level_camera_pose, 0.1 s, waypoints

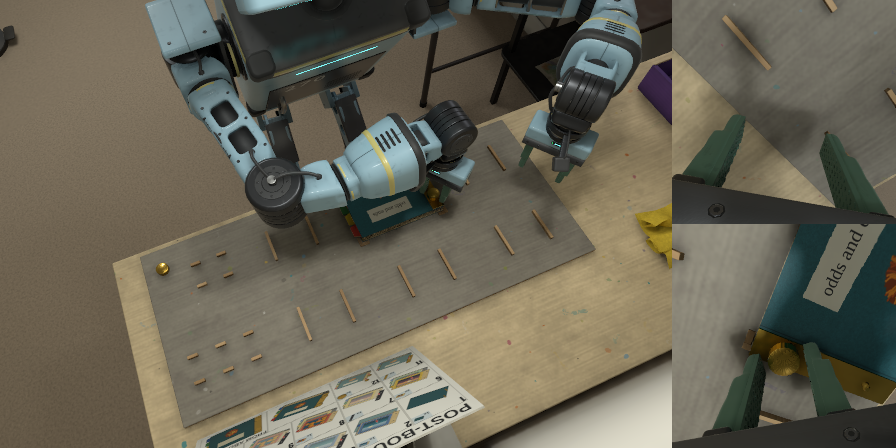R 162 900 527, 0 100 0, -86 0 52, 34. L 367 845 542, 0 100 0, -86 0 52, 64. Base. Camera 954, -4 89 45, 100 4 0
R541725382500600500414500552034 L592711386500600500414500552064 B500500500

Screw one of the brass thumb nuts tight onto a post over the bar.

R541725382500600500401500488034 L592711386501600500415501552064 B500501500
